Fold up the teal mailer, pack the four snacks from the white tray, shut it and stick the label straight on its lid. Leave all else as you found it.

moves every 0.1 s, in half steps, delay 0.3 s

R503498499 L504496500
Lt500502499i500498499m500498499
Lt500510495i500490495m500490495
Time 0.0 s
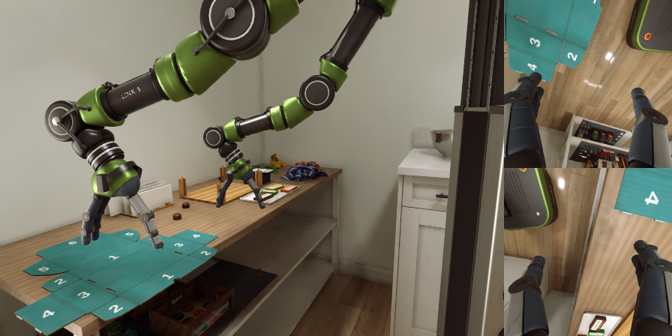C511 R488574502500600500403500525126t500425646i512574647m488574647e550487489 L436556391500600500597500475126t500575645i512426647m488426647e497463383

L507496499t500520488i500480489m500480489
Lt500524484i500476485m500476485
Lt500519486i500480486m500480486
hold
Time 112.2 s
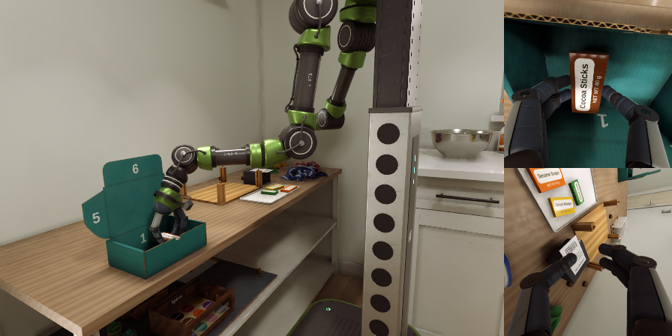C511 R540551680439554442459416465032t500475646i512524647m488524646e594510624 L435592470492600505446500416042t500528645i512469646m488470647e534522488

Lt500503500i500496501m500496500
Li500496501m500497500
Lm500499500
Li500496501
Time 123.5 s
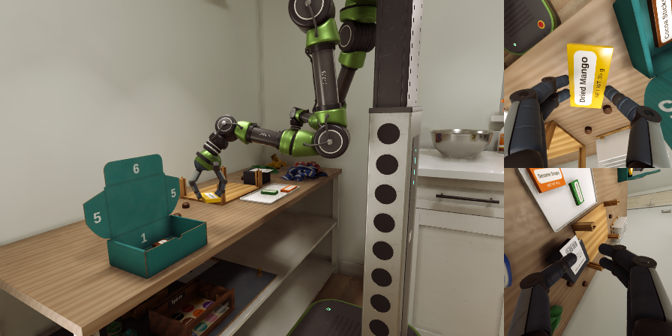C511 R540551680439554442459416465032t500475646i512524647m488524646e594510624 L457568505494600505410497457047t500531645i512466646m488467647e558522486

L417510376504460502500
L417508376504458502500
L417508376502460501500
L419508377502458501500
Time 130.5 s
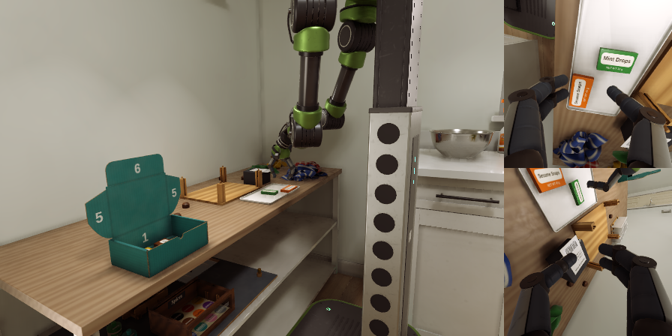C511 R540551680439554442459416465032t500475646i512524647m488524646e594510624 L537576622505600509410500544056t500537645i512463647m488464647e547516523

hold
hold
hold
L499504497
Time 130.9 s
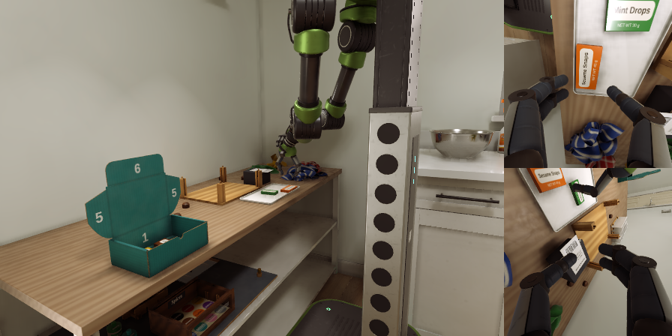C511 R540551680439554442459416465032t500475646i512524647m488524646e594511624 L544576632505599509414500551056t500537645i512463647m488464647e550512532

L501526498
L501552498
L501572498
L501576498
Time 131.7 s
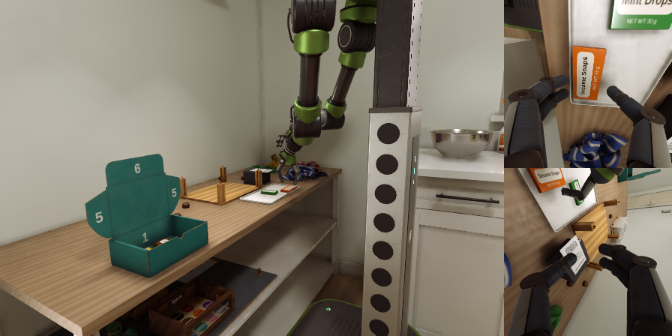C511 R540551680439554442459416465032t500475646i512524647m488524646e594510624 L544589632505599509414500551056t500537645i512463647m488464647e550511534

L479504509
L476504510
L482510508
L490516502i500503500
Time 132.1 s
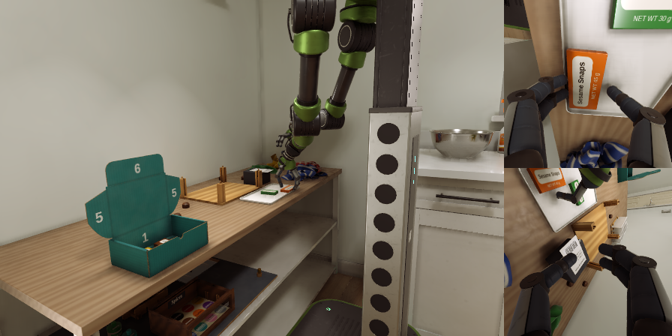C511 R540551680439554442459416465032t500475646i512524647m488524646e594510624 L542592633506599509414500551058t500537645i512462647m488463647e549510537

Li500504500
Lt500495501i500510501m500501500
Lt500495500i500512501
Lt500495500
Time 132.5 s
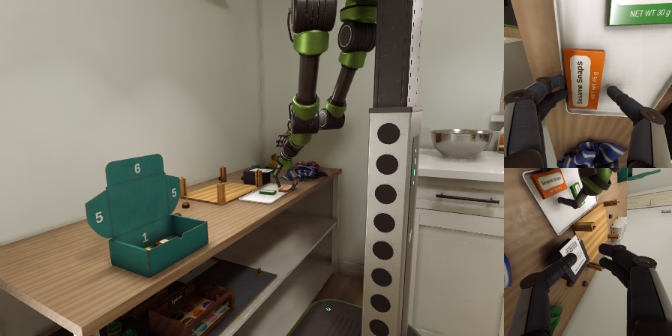C511 R540551680439554442459416465032t500475646i512524647m488524646e594510624 L540593635507599509414501552059t500537645i512460645m488462647e548508539

Lt500499500i500501502m500502500
Lt500496499i500504501m500505499
Lt500493499i500507501m500507499
Lt500492498i500509500m500509498
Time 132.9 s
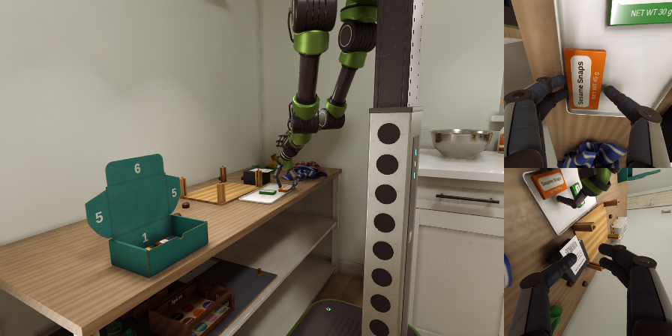C511 R540551680439554442459416465032t500475646i512524647m488524646e594510624 L541593635507599508414502552054t500532645i512460645m488463647e548508540

Lm500508499
Lt500495499i500509501m500509499
Li500509501m500509499
L498506495
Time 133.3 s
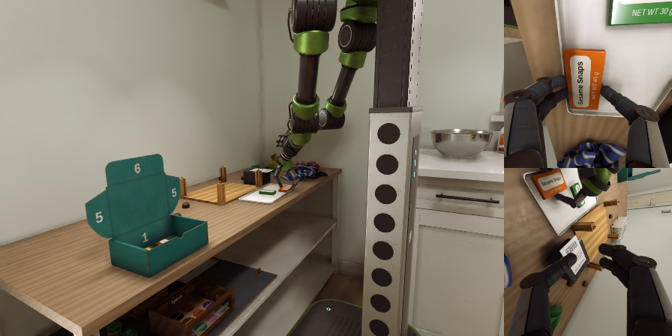C511 R540551680439554442459416465032t500475646i512524647m488524646e594510624 L541593635507599508414502552046t500526644i512462645m488464646e548508540

L498494495
L498464495t500495499m500509499
L497420497
L499404497t500497500
L500428494t500508502i500503501m500500501
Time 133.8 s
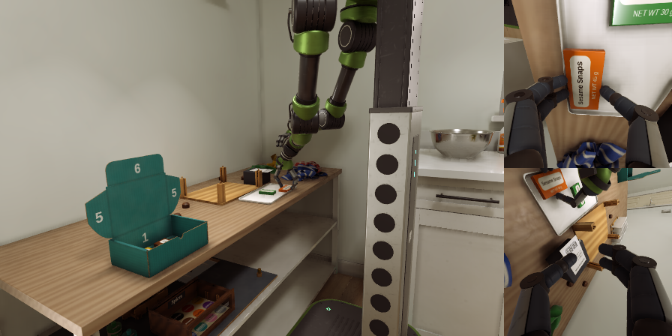C511 R540551680439554442459416465032t500475646i512524647m488524646e594510624 L540591634506599508414501551038t500523644i512467646m488470646e548509539

Lt500508502
hold
hold
hold
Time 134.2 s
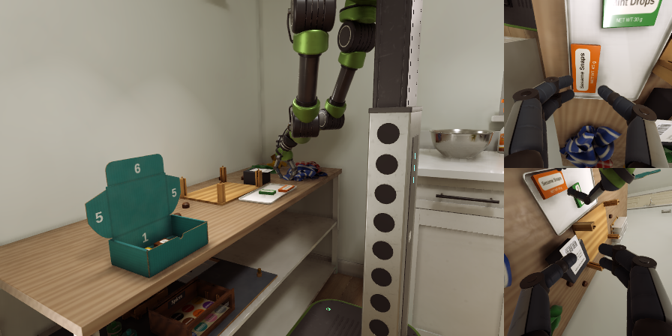C511 R540551680439554442459416465032t500475646i512524647m488524646e594511624 L540580634505599509414500551040t500528645i512471647m488471646e548511534

L501520498495498502500t500506500i500494500m500494500
L502540496489496506500t500509500i500492500m500492500
L503556497485494509500
L503558499485492509500
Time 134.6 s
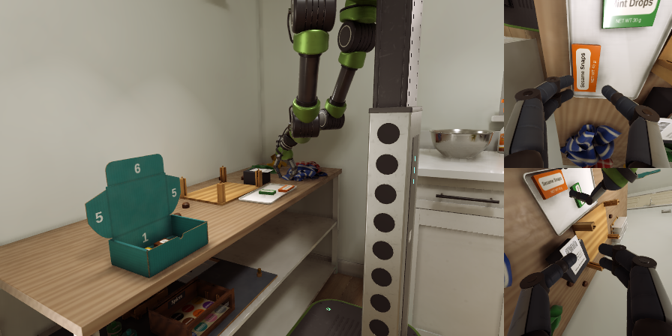C511 R540551680439554442459416465032t500475646i512524647m488524646e594510624 L540581634505600508414500551046t500532645i512469647m488469646e548511535

L503546499
L501532498
L500516496
hold
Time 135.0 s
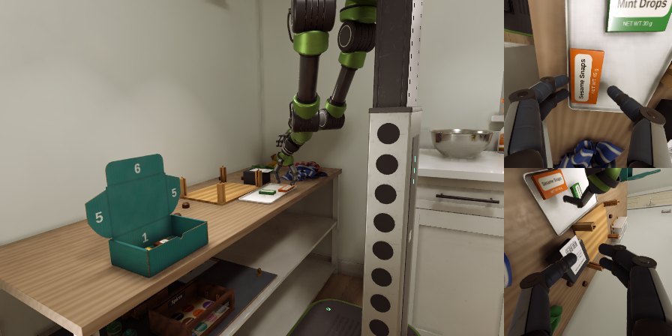C511 R540551680439554442459416465032t500475646i512524647m488524646e594510624 L540590634501600501412500548057t500538645i512464647m488464646e550505544

L494502498
L488500504
L482498508
L479498509
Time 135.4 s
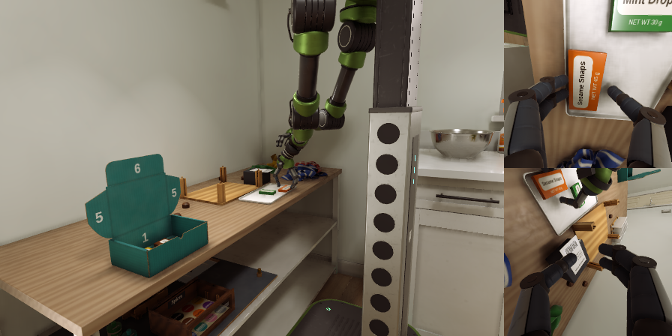C511 R540551680439554442459416465032t500475646i512524647m488524646e594511624 L540592634500600500412500548057t500538645i512464647m488464646e550504545

L479498509
L479498509
L485498505
hold
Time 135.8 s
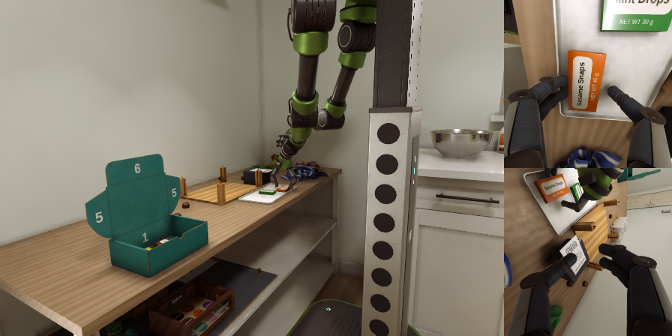C511 R540551680439554442459416465032t500475646i512524647m488524646e594510624 L537592636500600500412500548058t500538645i512463647m488463646e549502547

hold
hold
hold
hold
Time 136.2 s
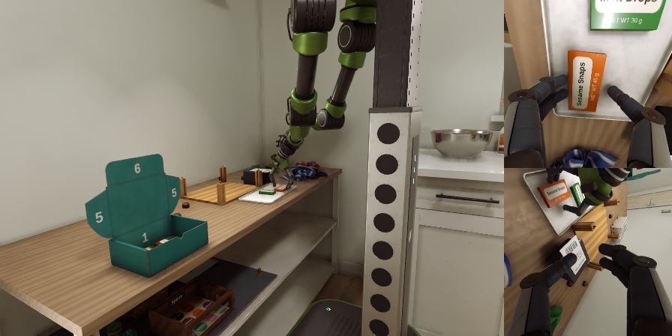C511 R540551680439554442459416465032t500475646i512524647m488524646e594511624 L535592637500600500412500548058t500538645i512463647m488463646e548501549

hold
L502496496
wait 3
L502500494505502498500
L505504493510502496500
L505510493514502493500
L503514493515502491500
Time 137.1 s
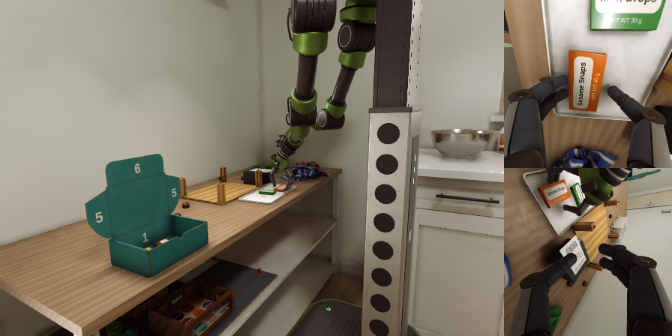C511 R540551680439554442459416465032t500475646i512524647m488524646e594511624 L535592637500600501412500548058t500538645i512463647m488463646e548502548

hold
hold
L501500498503500499500
Lt500496500i500504500m500504500
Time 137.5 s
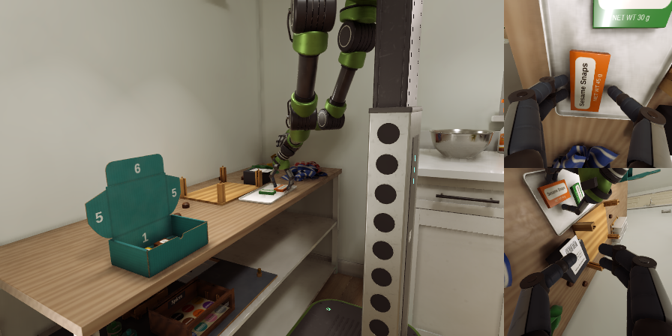C511 R540551680439554442459416465032t500475646i512524647m488524646e594511624 L536594636504600507413500549058t500538645i512463647m488463646e547506543

Lt500495500i500505500m500505500
Lt500495500m500505500
Lt500495500i500505500m500505500
Li500505500
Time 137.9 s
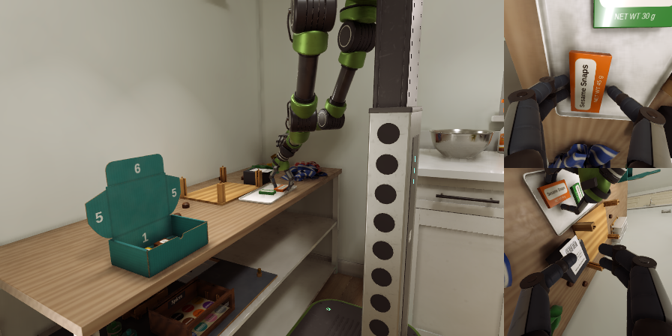C511 R540551680439554442459416465032t500475646i512524647m488524646e594510624 L536594636505599509413500549052t500535645i512465647m488467646e547506542

Lt500499500i500501500m500501500
Lt500496499i500503499m500503499
Lt500492498i500505499m500506499
Lt500491498i500506499m500507499
L501488498i500507499m500508498
L501472498m500508499
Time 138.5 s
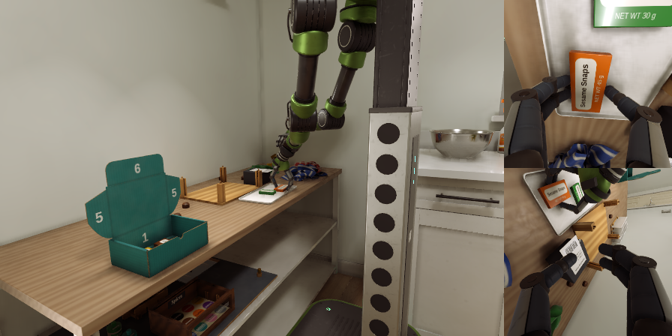C511 R540551680439554442459416465032t500475646i512524647m488524646e594510624 L536594636505599509413500549047t500532645i512468646m488468646e547506542

L501432498
L502400496
L500410496
hold
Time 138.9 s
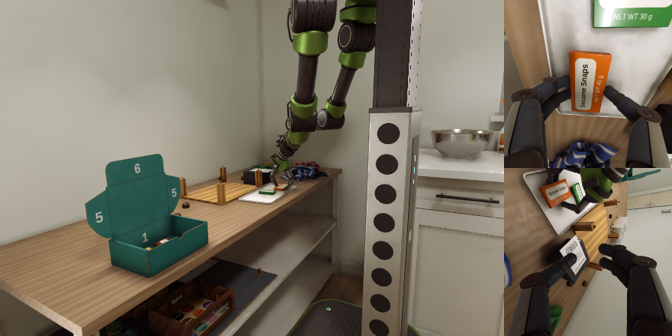C511 R540551680439554442459416465032t500475646i512524647m488524646e594511624 L536590636505599509413500549045t500531645i512468646m488469646e547507540

L500480496
hold
hold
hold
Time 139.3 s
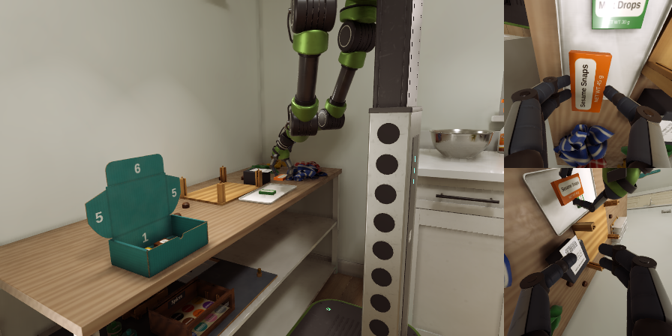C511 R540551680439554442459416465032t500475646i512524647m488524646e594511624 L536579636505599509413500549045t500531645i512468646m488469647e547510537

L478496458500490500500
L456492419500482500500
L436490384499474502500
L429488375497472501500
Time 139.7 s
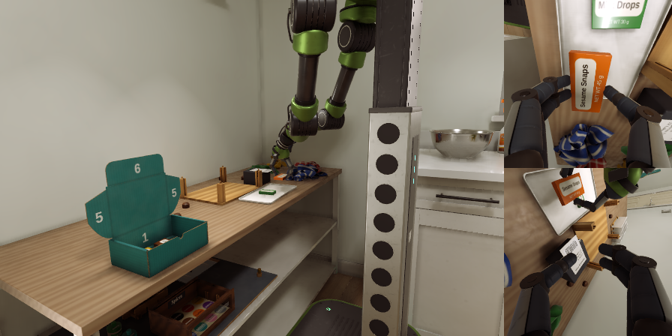C511 R540551680439554442459416465032t500475646i512524647m488524646e594510624 L535579635505599509412500548045t500531645i512468646m488469647e547510536

L430490373497472501500
L429490375498472499500
L431492376498470499500
L430490373497470501500
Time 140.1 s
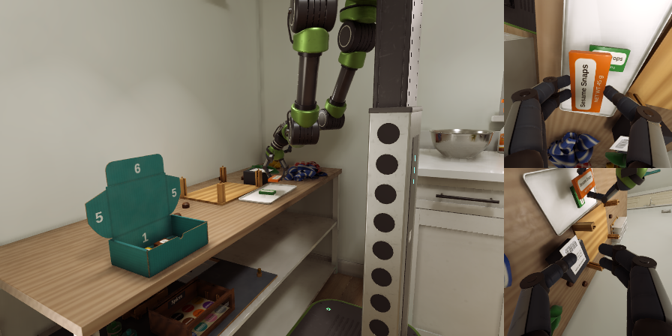C511 R540551680439554442459416465032t500475646i512524647m488524646e594511624 L523577614503600509405500533045t500531645i512468646m488469647e544518519

L430490373497470501500
L430490373497472501500
L430490373497472501500
L431490374496472500500
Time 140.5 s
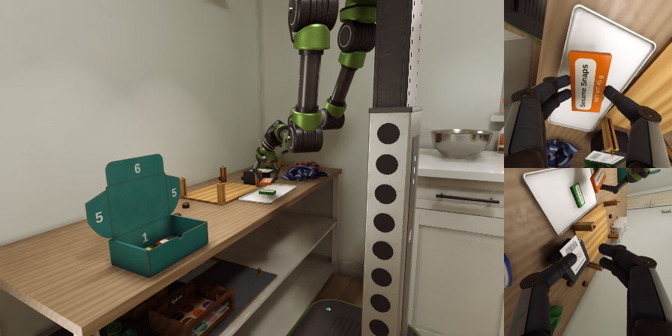C511 R540551680439554442459416465032t500475646i512524647m488524646e594510624 L511576594502600509401501516045t500531645i512468646m488469647e544522503

L431490376497470501500
L431490376497470501500
L429490375497470501500
L430490373497472501500
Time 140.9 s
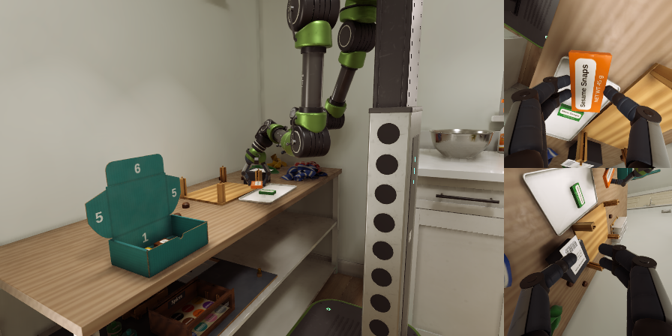C511 R540551680439554442459416465032t500475646i512524647m488524646e594510624 L500574576501600508400501502045t500531645i512468646m488469647e546523490

L429490375497472501500
L429490375497472501500
L429490375497470501500
L430490373496470500500
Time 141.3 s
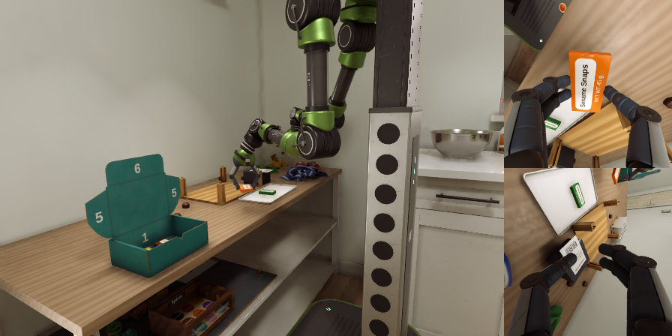C511 R540551680439554442459416465032t500475646i512524647m488524646e594510624 L488573556500600507401501486045t500531645i512468646m488469647e551522481

L429490375497470501500
L429490375497472501500
L429490375497472501500
L429490375497472503500
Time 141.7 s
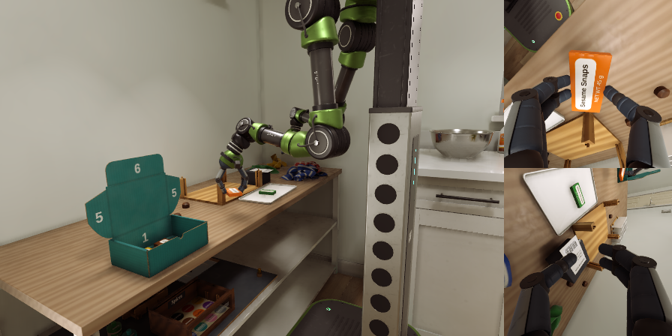C511 R540551680439554442459416465032t500475646i512524647m488524646e594510624 L476571535499600506405501469045t500531645i512468646m488469647e557522479

L429490375495470502500
L429490375495470502500
L427490374496470500500
L427492374497470501500
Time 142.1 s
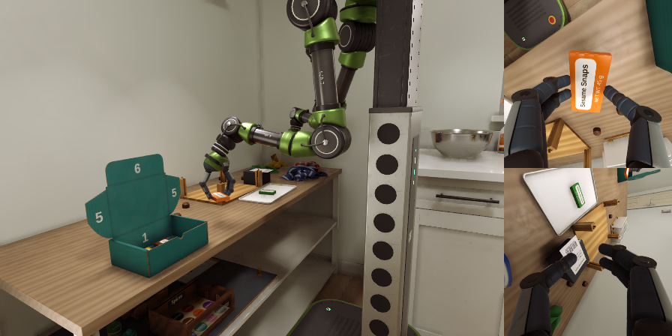C511 R540551680439554442459416465032t500475646i512524647m488524646e594510624 L465570515498600505411501454045t500531645i512468646m488469647e559522483

L424496375499466502500
L424502377502458505500
L421510378504450506500
L421518384505446509500
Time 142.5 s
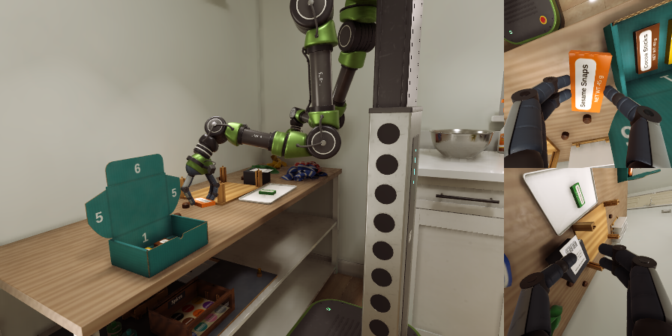C511 R540551680439554442459416465032t500475646i512524647m488524646e594510624 L453569495498600503420500439045t500531645i512468646m488469647e552522488

L432538404505454509500
L450558429504464506500
L472584458
L487596479
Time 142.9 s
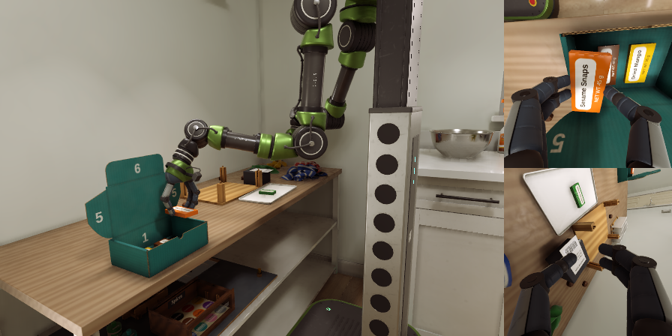C511 R540551680439554442459416465032t500475646i512524647m488524646e594510624 L439573475492600506442500418045t500531645i512468646m488469647e541523489

L496588494
L501566498t500494499i500504500m500506499
L500538500t500498500i500501500m500502500
Lt500501500i500499500m500499500
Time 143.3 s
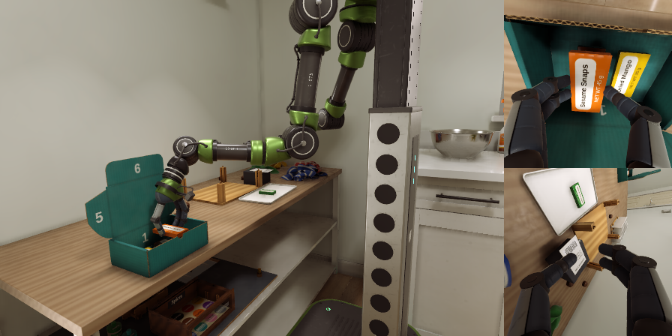C511 R540551680439554442459416465032t500475646i512524647m488524646e594510624 L436586471492599506448500415045t500531645i512468646m488469647e536522488

Lt500502500i500498500m500498500
Lt500503500i500497500m500497500
Lt500503500i500497500m500497500
Li500498500
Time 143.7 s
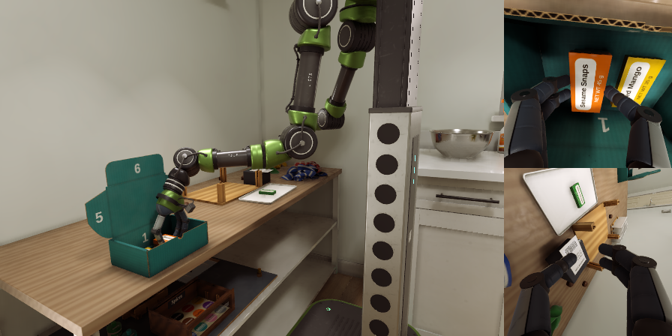C511 R540551680439554442459416465032t500475646i512524647m488524646e594510624 L436591471491599505448500415052t500534645i512465646m488466647e535522488

Lt500502500m500498500
L503496499t500502500
L503488499
L503476499
L501456498
L501436498
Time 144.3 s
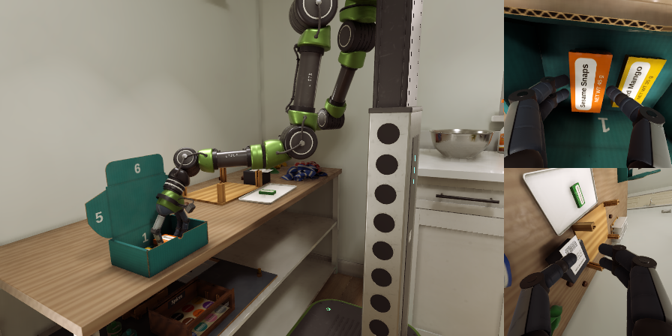C511 R540551680439554442459416465032t500475646i512524647m488524646e594510624 L436590471491599505448500415055t500536645i512465646m488464647e536522488

L501416498
L507408505502496501500
L527428533510474502500
L555458566521452502500
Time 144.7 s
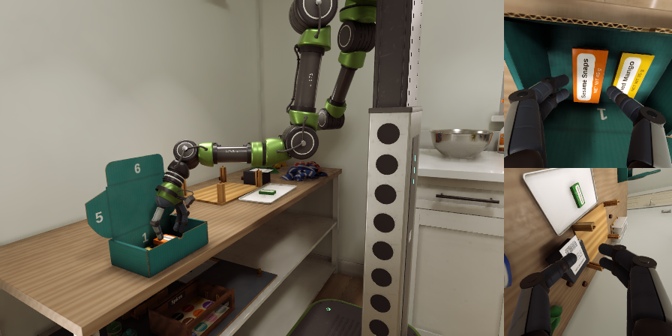C511 R540551680439554442459416465032t500475646i512524647m488524646e594510624 L436579471491599505448500415055t500537645i512464646m488464647e536522488

L574482592529434503500
L583492602532426502500
L586494605533424503500
L586494605533424503500
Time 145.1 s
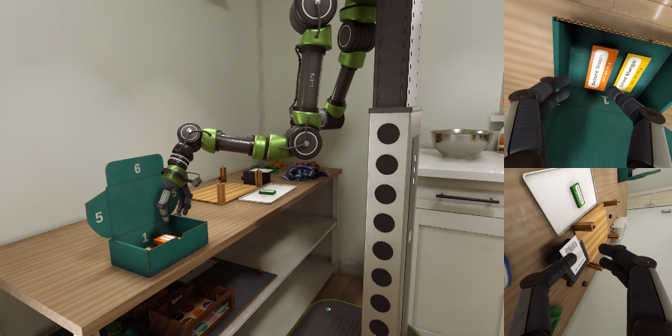C511 R540551680439554442459416465032t500475646i512524647m488524646e594510624 L443572480488599512466507406055t500537645i512464646m488464647e542523489

L588496606533424503500
L586496605533424503500
L587496608533424503500
L587496608536424502500
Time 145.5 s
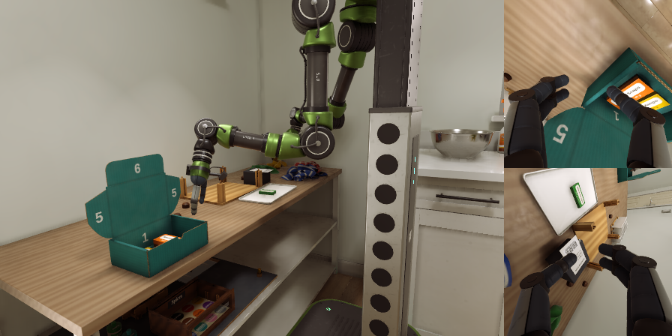C511 R540551680439554442459416465032t500475646i512524647m488524646e594510624 L458571500476594523513527404055t500537645i512464646m488464647e552522488

L587496608536424502500
L587498608536424502500
L587496608535424504500
L587496608534424501500
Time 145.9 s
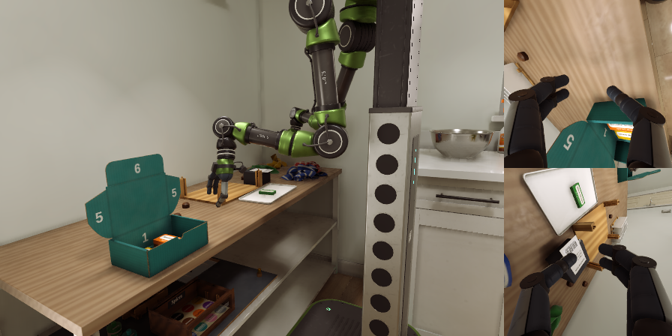C511 R540551680439554442459416465032t500475646i512524647m488524646e594510624 L472570518463589527550544425055t500537645i512464646m488464647e562521483

L581498612529424497500
L572502617524426489500
L561506623517426481500
L554508629513428473500
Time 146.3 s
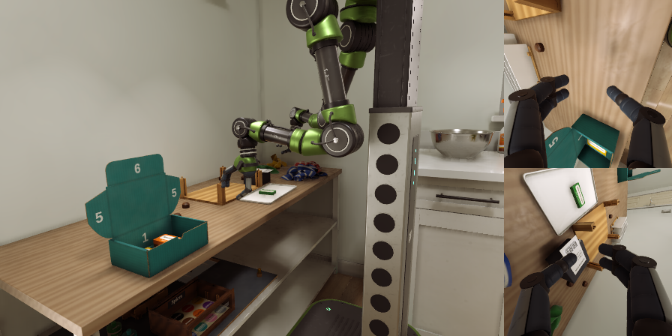C511 R540551680439554442459416465032t500475646i512524647m488524646e594510624 L484569534451584524572554456055t500537645i512464646m488464647e565519474

L549508631509428469500
L548508635509428467500
L546508634508428466500
L546508634509428467500
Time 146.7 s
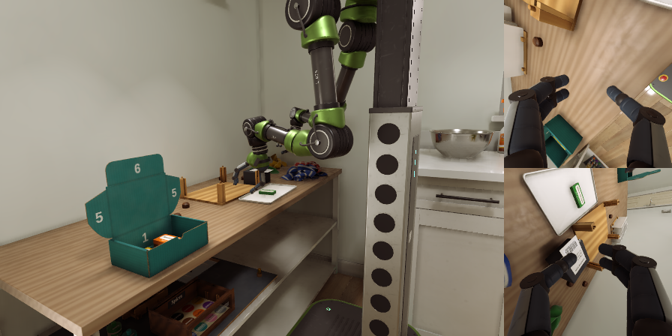C511 R540551680439554442459416465032t500475646i512524647m488524646e594510624 L493571554454588510588547494055t500537645i512464646m488464647e553522479

L545508631508428466500
L545508631509428467500
L544508633509428469500
L544508633509428469500
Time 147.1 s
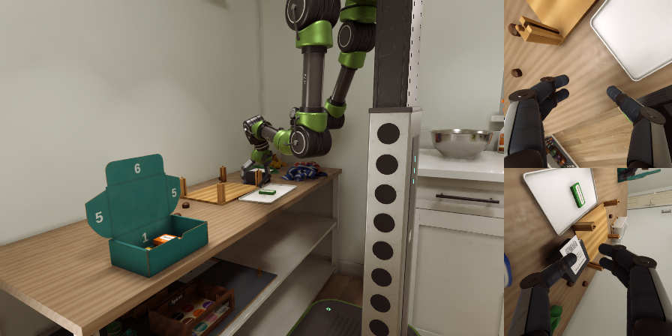C511 R540551680439554442459416465032t500475646i512524647m488524646e594510624 L501572575469595497590530532055t500537645i512464646m488464647e543522495

L544508633509428467500
L543508631509428467500
L543508631509428467500
L540506623509430469500
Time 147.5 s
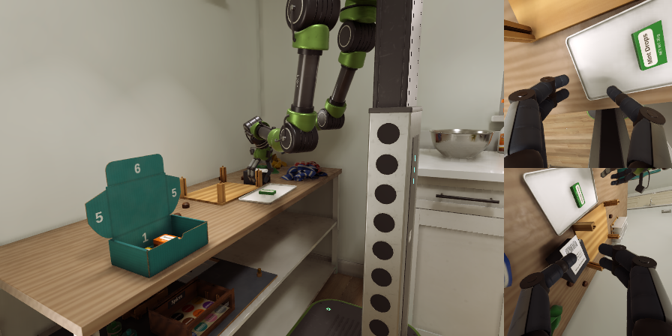C511 R540551680439554442459416465032t500475646i512524647m488524646e594510624 L508574596488599492573515566055t500537645i512464646m488464647e537520510

L529504590507450479500
L516500550505472487500
hold
L501498503503496499500
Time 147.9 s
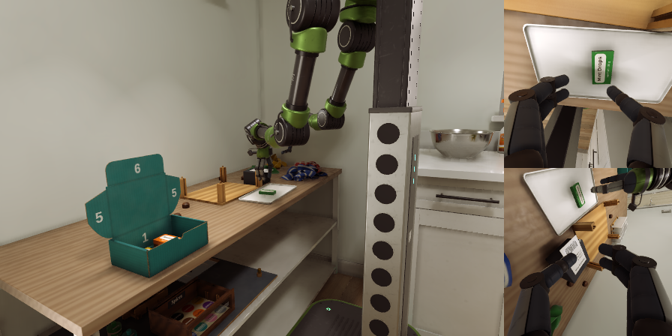C511 R540551680439554442459416465032t500475646i512524647m488524646e594510624 L516575617508599494543501590055t500537645i512464646m488464647e534516522

hold
hold
hold
hold
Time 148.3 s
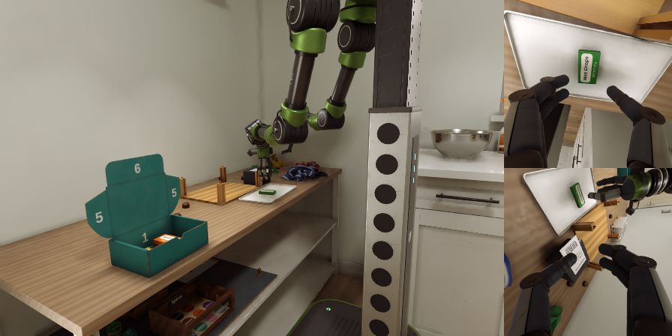C511 R540551680439554442459416465032t500475646i512524647m488524646e594511624 L516575618510599496541500591055t500537645i512464646m488464647e533515523

L502534496
L502568496
L502588494
L500582496
L500566496
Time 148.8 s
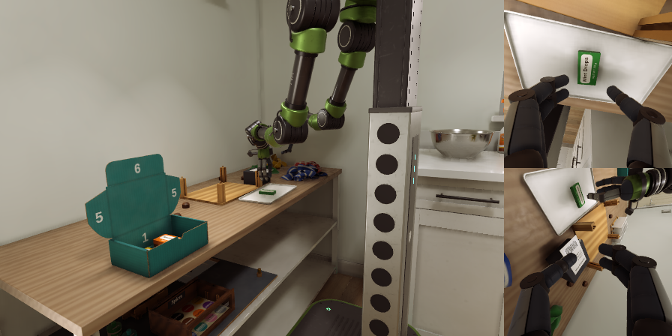C511 R540551680439554442459416465032t500475646i512524647m488524646e594510624 L517580618510599496541500591055t500537645i512464646m488464647e533515524

L500550496
L502530496
L501512498
hold
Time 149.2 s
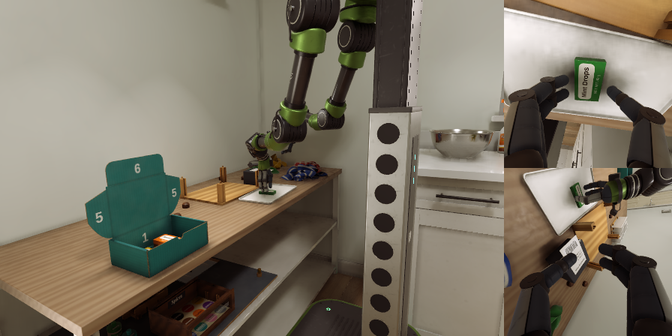C511 R540551680439554442459416465032t500475646i512524647m488524646e594510624 L516593618510599495541500591055t500537645i512464646m488464647e533514526

Lt500496500i500504500m500504500
Lt500490500i500510500m500505500
Lt500495500m500505500
Lt500495500i500505500m500505500
Lt500499500i500501500m500505500
